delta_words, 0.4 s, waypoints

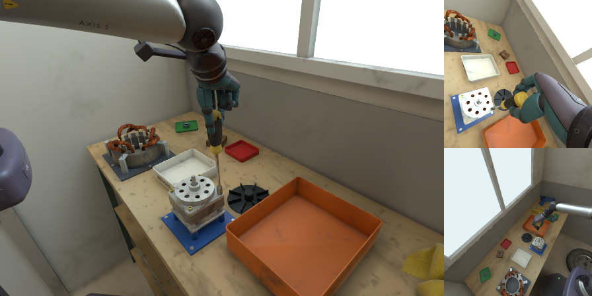R -29 236 495, 0 100 -2, 20 2 98, 26, tips 16 25 124, 23 66 125, 6 66 125, -10 42 56, -22 41 51. Base. Camera 1360, -3 51 86, 100 5 0

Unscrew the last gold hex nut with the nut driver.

R right 1 down 1 near 1 tipaway 1 ccw 61 tipleft 1 close 15t499516496i499491498m500493497r500500500l500500500 B500500500
